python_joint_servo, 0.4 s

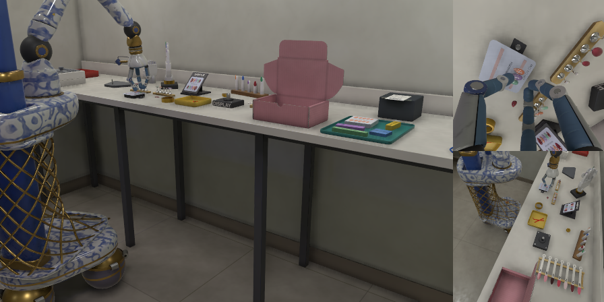R joints 32 26 -4 114 5 34 -15, 427 -248 844, 11 -4 -99, 90 -41 11, 19, tips 0 -36 147, 7 4 147, -8 4 147. Torso joints 469. Base. Camera -1387 -1100 1153, 92 23 -30, 24 -97 -1
arm.servo_j([0.552, 0.446, -0.067, 1.993, 0.095, 0.593, -0.258])
arm.gripper.move(0.019)
arm.move_thumb(0.000, -0.036, 0.147)
arm.move_index(0.007, 0.004, 0.147)
arm.move_middle(-0.008, 0.004, 0.147)
torso.move(0.469)
base.move(0.000, 0.000, 0.000)

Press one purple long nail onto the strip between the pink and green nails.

arm.servo_j([0.582, 0.435, -0.038, 2.045, 0.128, 0.461, -0.304])
arm.gripper.move(0.018)
arm.move_index(0.007, 0.004, 0.146)
arm.move_middle(-0.007, 0.004, 0.147)
